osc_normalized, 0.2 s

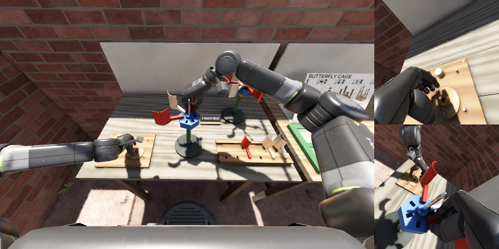R 465 -18 249, 0 2 -100, 12 99 2, 5, tips 15 36 124, 16 57 125, 3 55 125, -12 52 121, -27 52 109. L 379 270 55, 3 -9 -100, -94 -33 0, 46, tips 15 -16 124, 21 -77 125, 4 -77 126, -12 -78 122, -28 -80 109. Base. Head 0 50. Camera 68 1 616, 64 0 -77, 0 -100 0

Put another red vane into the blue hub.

[0.002, 0.064, 0.000, -0.002, 0.005, 0.417, 1.00, 0.000, 0.000, 0.000, -0.003, 0.007, 0.003, 0.000, 0.000, 0.000, 0.000, 0.000, 0.000, 0.000, 0.000, 0.000, 0.000, 0.000, 0.000, 0.000, 0.000, 0.000, 0.04, 0.000, 0.000, 0.000, 0.000, 0.000, 0.000, 0.000, 0.000, 0.000, 0.000, 0.000, 0.000, 0.000, 0.000, 0.000, 0.000, 0.000, 0.000, 0.000, 0.000]
